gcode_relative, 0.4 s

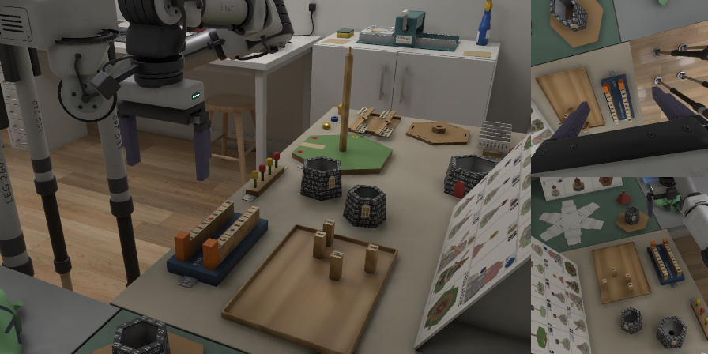R 558 -179 197, 0 0 -100, -100 -3 0, 109. Camera 987 -705 495, -41 80 -43, 89 46 0

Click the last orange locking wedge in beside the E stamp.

G91 G1 X-0.3 Y-1.9 Z5.2 A0.0 B0.0 C0.0 S110.0
